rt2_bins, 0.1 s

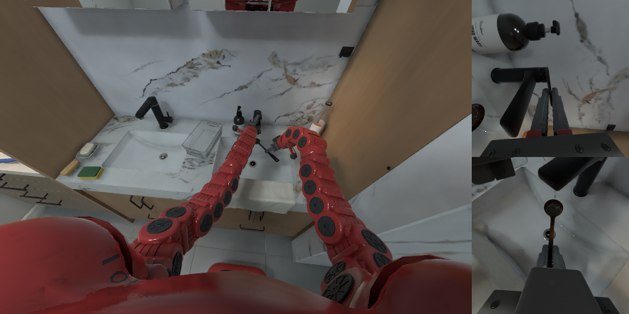R 751 -112 65, 35 36 -86, 65 -76 -6, 8. L 883 -40 183, 96 -23 -15, 15 0 99, 6. Camera 159 7 738, 62 6 -79, 10 -99 0

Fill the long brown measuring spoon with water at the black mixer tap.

0 129 128 128 128 128 128 255 129 128 128 128 128 128 240
